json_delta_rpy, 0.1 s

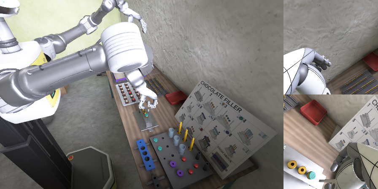R 580 -132 141, -24 -14 -96, 97 -13 -22, 18, tips 16 27 122, 18 75 124, 6 47 80, -11 43 71. L 656 251 472, 0 0 -100, -100 0 0, 104, tips 9 10 133, 25 -112 135, 6 -113 135, -11 -113 131. Base. Camera 371 -698 697, 24 76 -60, 94 -33 -4

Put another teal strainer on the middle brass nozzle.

{"right": {"position": {"x": -0.2, "y": -17.1, "z": 1.5}}}
